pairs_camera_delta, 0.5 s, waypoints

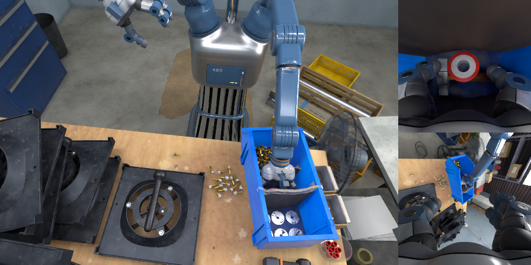R -116 -255 594, 71 49 51, 69 -33 -64, 75, tips 0 -50 116, 15 48 118, -15 48 117. L 267 202 857, 1 88 48, -100 2 -2, 72, tips 0 47 116, 15 -46 117, -15 -49 117. Camera 879, 0 -56 -83

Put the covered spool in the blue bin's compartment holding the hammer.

R: position x=+0 y=+0 z=+0 grip=+1 thumb thumb_x=+0 thumb_y=+0 thumb_z=+0 index index_x=+0 index_y=+0 index_z=+0 middle middle_x=+0 middle_y=+0 middle_z=+0 | L: position x=+0 y=-14 z=-15 grip=-1 thumb thumb_x=+0 thumb_y=+0 thumb_z=+0 index index_x=+0 index_y=+0 index_z=+0 middle middle_x=+0 middle_y=+3 middle_z=+0
